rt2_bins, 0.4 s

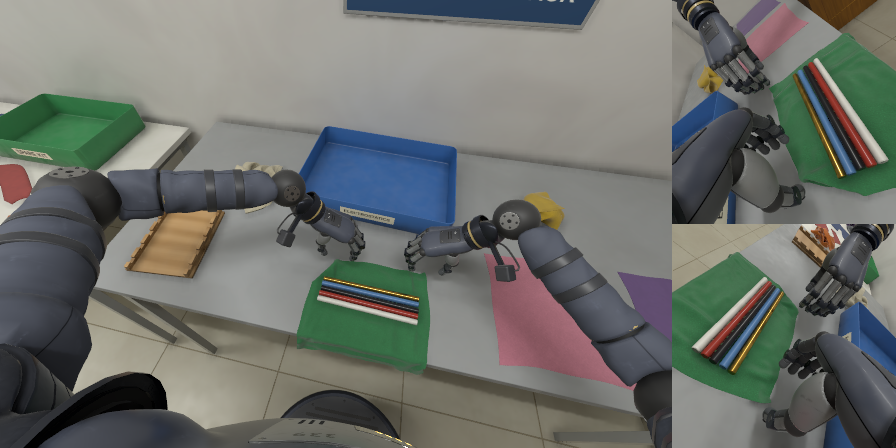R 472 -148 66, 0 0 -100, 6 100 0, 53, tips 15 13 124, 21 81 125, 4 81 125, -13 81 122, -28 83 109. L 474 69 68, 0 0 -100, -3 100 0, 54, tips 15 -12 125, 21 -81 125, 4 -82 125, -13 -82 122, -27 -84 109. Base. Head 10 52. Camera 124 13 642, 60 11 -79, 17 -98 0

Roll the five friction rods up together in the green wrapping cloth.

0 129 130 126 128 128 130 115 128 128 128 128 128 128 128 128 128 128 128 128 128 128 128 130 129 124 130 129 116 106 128 128 128 128 127 128 128 127 128 128 128 128 128 128 128 128 128 128 128 128
